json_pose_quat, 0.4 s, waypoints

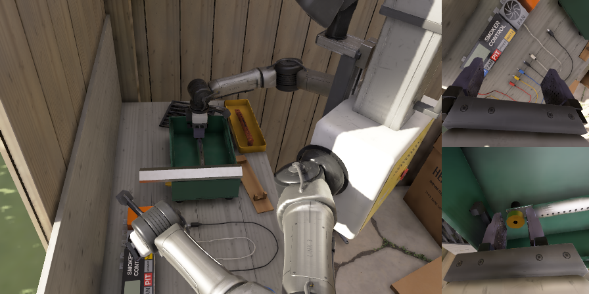R 584 -7 86, 0 -1 -100, -74 68 -1, 35. L 239 483 249, 40 -23 -89, -20 -97 16, 94. Base. Camera -161 768 965, 47 -58 -66, -74 -67 6
{"right": {"position": [0.584, -0.007, 0.086], "rotation": [0.002, 0.403, -0.915, 0.004], "gripper": 0.035}, "left": {"position": [0.239, 0.483, 0.249], "rotation": [0.100, 0.968, -0.081, 0.215], "gripper": 0.094}, "base": [0.000, 0.000, 0.000]}

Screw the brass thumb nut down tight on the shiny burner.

{"right": {"position": [0.584, -0.006, 0.087], "rotation": [0.002, 0.404, -0.915, 0.004], "gripper": 0.000}, "left": {"position": [0.240, 0.483, 0.249]}}
